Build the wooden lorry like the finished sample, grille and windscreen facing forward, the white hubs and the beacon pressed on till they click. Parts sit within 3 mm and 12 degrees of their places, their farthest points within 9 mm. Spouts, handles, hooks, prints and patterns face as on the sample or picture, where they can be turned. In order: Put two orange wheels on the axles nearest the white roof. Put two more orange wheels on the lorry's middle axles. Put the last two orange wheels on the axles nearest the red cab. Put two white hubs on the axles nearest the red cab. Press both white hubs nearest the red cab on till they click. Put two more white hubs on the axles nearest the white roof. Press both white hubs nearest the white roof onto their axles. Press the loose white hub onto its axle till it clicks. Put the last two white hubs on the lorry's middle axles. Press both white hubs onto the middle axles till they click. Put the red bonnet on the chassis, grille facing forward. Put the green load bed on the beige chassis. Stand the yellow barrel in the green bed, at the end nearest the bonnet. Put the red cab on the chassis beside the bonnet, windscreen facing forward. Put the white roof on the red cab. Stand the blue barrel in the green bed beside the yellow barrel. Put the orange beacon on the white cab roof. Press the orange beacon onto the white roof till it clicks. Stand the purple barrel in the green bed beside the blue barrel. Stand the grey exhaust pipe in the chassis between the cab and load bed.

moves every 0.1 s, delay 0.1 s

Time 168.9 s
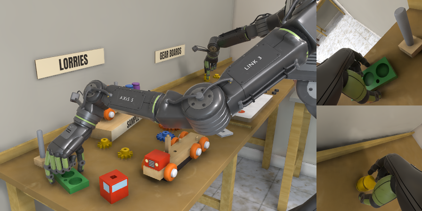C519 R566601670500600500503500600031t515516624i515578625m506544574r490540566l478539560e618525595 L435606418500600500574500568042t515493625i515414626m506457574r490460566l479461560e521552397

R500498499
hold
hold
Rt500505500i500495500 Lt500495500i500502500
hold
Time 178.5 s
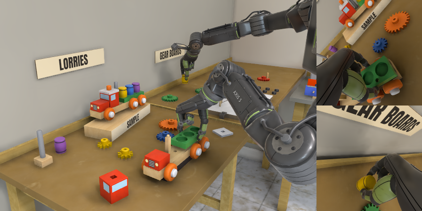C519 R530591626500600500477500597017t515525624i515569625m506545562r490542556l478541551e602521568 L520594453497600496582501442029t515482624i515421626m507455563r490457556l478458551e557562367

L501503499
hold
hold
hold
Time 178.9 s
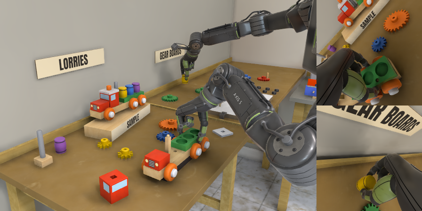C519 R530591626500600500477500597017t515525624i515569625m506545562r490542556l478541551e602521568 L520595453497600496582500442029t515482624i515421626m507455563r490457556l478458551e558563367

L501499499t500494499i500506499
Lt500501500i500501500
Lt500502500i500498500
Lt500504500i500496500
Lt500507500i500495500m500501503r500501502l500501501
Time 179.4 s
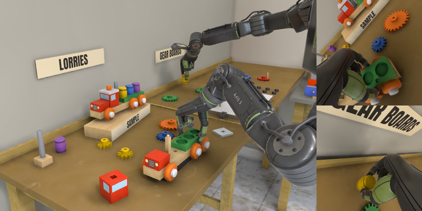C519 R530591626500600500477500597017t515525624i515569625m506545562r490542556l478541551e602521568 L520595453497600496582500442033t514485624i515419626m507455563r490457556l478458551e558563367

Lt500506500i500497500m500500506r500500504l501502505
Lt500503500i500499500m500500506r500501504l500501504
Lt501501500i500501500m500500506r500503505l501502504
R500497486500497500500 L501496499m500501505r500503504l500501504
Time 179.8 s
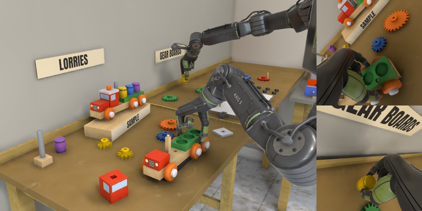C519 R530591626500600500477500597017t515525624i515569625m506545562r490542556l478541551e602521568 L520595453497600496582500442040t514490624i515415625m507456569r490458560l478460555e558563367

R498494464500490500500 L501492499m500500504r500501504l501501504
R497492447500485500500 L501486499r500500502
R496491439500483500500 L501481499500499500500r500500502e491492504
R495491436499483500500 L498477496500495500500l500500501
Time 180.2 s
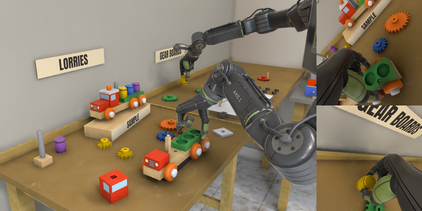C519 R528589609500600501462499592017t515525624i515569625m506545562r490542556l478541551e611516571 L520591453497600496582500442040t515491624i515416626m507456574r490460565l479461559e556561368

R494492436499483500500 L492474491501488500500
R493492437499482500500 L484475484501484499500
R494492437499482500500 L479479478500482499500
R495492437499483500500 L476484474500481500500
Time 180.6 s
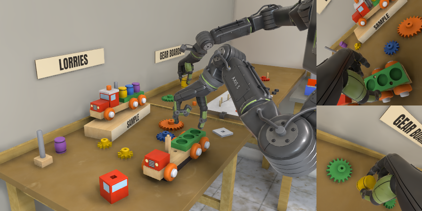C519 R525586582500600501439500579017t515525624i515569625m506545562r490542556l478541551e614515571 L515581448498600497591500458040t515491624i515416626m507456574r490460566l478461560e553558369

R495492437499483500500 L475487472500481500500
R494492437500482500500 L474490471500482500500
R495493438500482500500 L473493471501482500500
R494493438499483500500e483508497 L473495472501481500500
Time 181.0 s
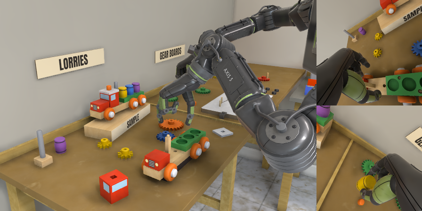C519 R523583555500600501420499560017t515525624i515569625m506545562r490542556l478541551e610517570 L504576436499600497599500486040t515491624i515416626m507456574r490460566l478461560e552556366

R494492438499483500500e478509495 L474496472500481501500
R494492438500482500500e475512493 L473497472500482501500
R495493438500483500500e473513492 L473499471501482500500
R495493438499483500500e470516488 L474501471501481500500
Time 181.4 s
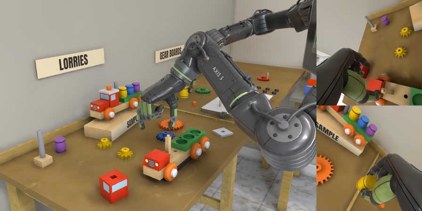C519 R520581531500600500408500540017t515525624i515569625m506545562r490542556l478541551e603521568 L493575426500600498599500511040t515491624i515416626m507456574r490460566l478461560e551554366

R495494438499483500500e467516485 L474503471500481501500
R495494438500483500500 L474505472500482501500
R495494438500482500500 L474507473500482501500
R494494438499482500500 L475511473500481501500e495494505
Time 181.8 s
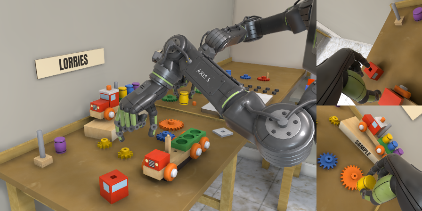C519 R518579504500600500401500515017t515525624i515569625m506545562r490542556l478541551e588528562 L481576413500600499592500538040t515491624i515416626m507456574r490460566l478461560e549552366

R494495438499483500500 L477515475501481501500e495495506
R495495438500483500500 L482519480501484501500
R495496438500483500500e463507465 L490523488500487501500
R495497438500483501500e466505464 L496518494500491501500
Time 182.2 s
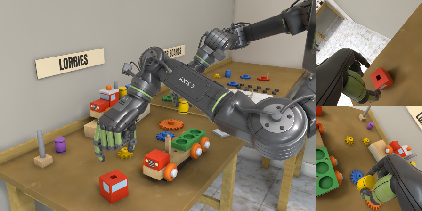C519 R515577473501600500401501485017t515525624i515569625m506545562r490542556l478541551e568534545 L470585402500600500577500564040t515491624i515416626m507456574r490460566l478461560e547551370

R495499439499483501500e469505461 L500508498
R495506447499485500500
R497518460500488500500
R499519476500492501500
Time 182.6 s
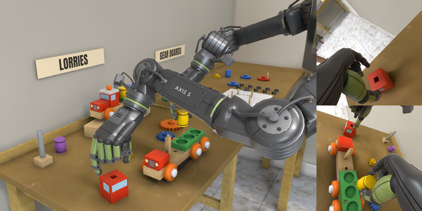C519 R512579448501600500407501462017t515525624i515569625m506545562r490542556l478541551e557537530 L469588401499600500573501568040t515491624i515416626m507456574r490460566l478461560e548552371

R501510491499497501500
hold
R501499502
hold
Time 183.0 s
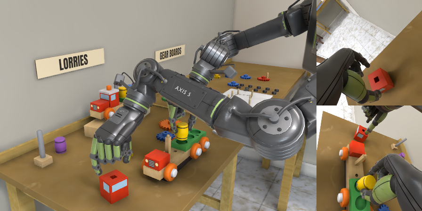C519 R512583444500600500409500458017t515525624i515569625m506545562r490542556l478541551e557539528 L469588401499600500573501568040t515491624i515416626m507456574r490460566l478461560e548552370

hold
hold
R502500501
hold
hold
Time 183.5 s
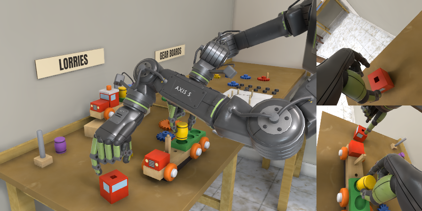C519 R512584445500600499409500458017t515525624i515569625m506545562r490542556l478541551e558539529 L469588401499600500573501568040t515491624i515416626m507456574r490460566l478461560e548552370

hold
R501503499501500501500
R501506499502500502500
R501505499
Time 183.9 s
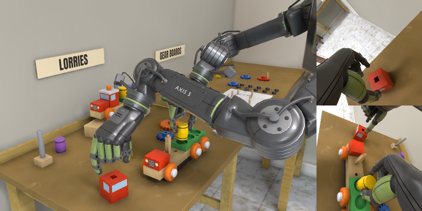C519 R512585444499600500409499458017t515525624i515569625m506545562r490542556l478541551e558540528 L469588401499600500573501568040t515491624i515416626m507456574r490460566l478461560e548552370

R501503500
R501502500
R501502500
R501504500
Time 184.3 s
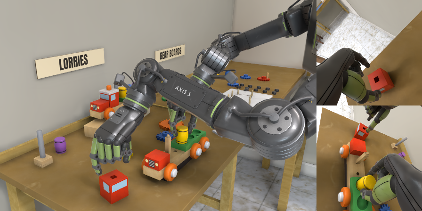C519 R512586444498600501409499458017t515525624i515569625m506545562r490542556l478541551e558541528 L469588401499600500573501568040t515491624i515416626m507456574r490460566l478461560e548552371

R501506500
R501504500
hold
hold
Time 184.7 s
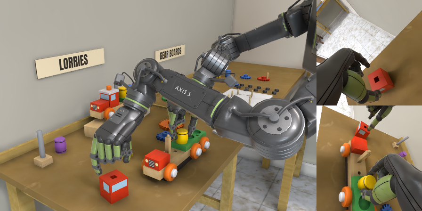C519 R512588444499600501409499458017t515525624i515569625m506545562r490542556l478541551e558541528 L469588401499600500573501568040t515491624i515416626m507456574r490460566l478461560e548552371

Rt501505499i501494499 Li500499500
Rt500499500i500499500
Rt500498500i500502500
Rt500496500i500504500
Rt500494500i500506500m500499503r500499502l500499501
Rm500499507r500497503l501497503
Rt500497500i500502500m500499508r500499506l500498505
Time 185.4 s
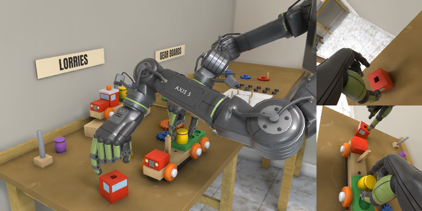C519 R512589444499600501409499458025t515519624i515575625m506544564r490541557l478541551e558542528 L469588401499600500573501568040t515491624i515415626m507456574r490460566l478461560e548552371

Rm500500506r500500504
R501495500m500500505r500499503l500500502 L501499499
R501487500r500500502l501500502 L501499497
R505479506r500500502 L501499497
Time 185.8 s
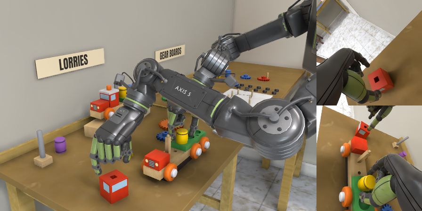C519 R512587444499600501409499458027t515517624i515576625m506543573r490540562l478539556e558541528 L469588401499600500573501568040t515491624i515415626m507456574r490460566l478461560e548552370

R514476515m500500501r500500502l501500502
R524480526500499500500r500500502l500500502e512486528
R532491536r500500502
R537501542500498499500
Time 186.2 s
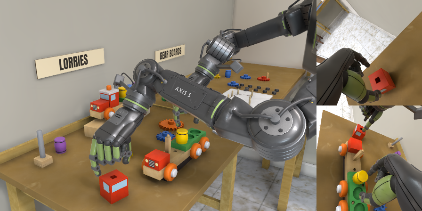C519 R519579453498600501410499457027t515517624i515576625m506543574r490540565l479539558e564536540 L469588400499600500574501568040t515491624i515415626m507456574r490460566l478461560e548552370

R539506543
R538509543
R537512542500499499500
R537515541500498499500
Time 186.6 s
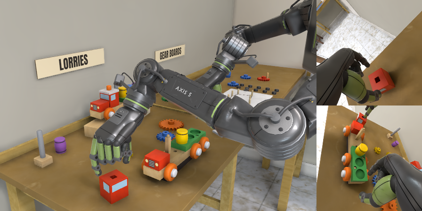C519 R533582470499600501410499456027t515517624i515576625m506543574r490540566l478539559e578534554 L469588401499600500574501568040t515491624i515415626m507456574r490460566l478461560e548552370

R536518540
R531523534
R523529525500499499500
R514524515 L500499499500500499500
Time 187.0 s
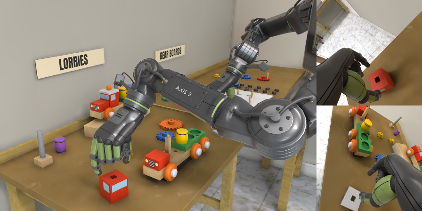C519 R548590487499600501411500454027t515517624i515576625m506543574r490540566l478539559e601528566 L469588401499600500573501568040t515491624i515415626m507456574r490460566l478461560e548552370

R506512506
hold
hold
hold
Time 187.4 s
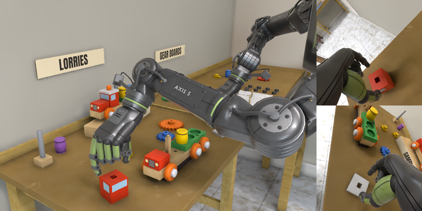C519 R552597491500600501412500453027t515517624i515576625m506543574r490540566l478539559e606526568 L469588401500600500573500568040t515491624i515415626m507456574r490460566l478461560e547551370

hold
hold
R501498498
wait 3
Rt501490500i500511500
hold
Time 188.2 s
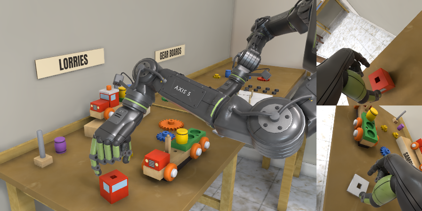C519 R552597491500600501411500454028t515517624i515576626m506543574r490540566l478539559e606527568 L469588401500600500573500568040t515491624i515415626m507456574r490460566l478461560e547551370

Rt500492500
hold
hold
Rt500499500
R501507499 L501506499
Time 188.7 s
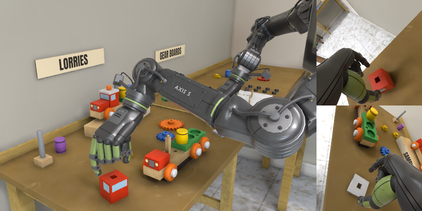C519 R552597491500600501411500453042t515508625i515586625m506543574r490540566l478539559e606527568 L469588401500600500573500568040t515491624i515415626m507456574r490460566l478461560e547551370

R501520499e495507497 L501519499
R501524499 L501525499
R500519500500500501500 L501520499
R501511499 L502511499
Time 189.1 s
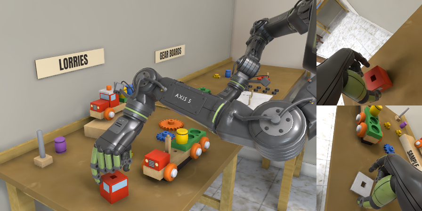C519 R552605491500600501412500453043t515507624i515586625m506543574r490540566l478539559e605530567 L469596401500600500573500568040t515491624i515415626m507456574r490460566l478461560e549554371

L501503499
R502501499
hold
hold
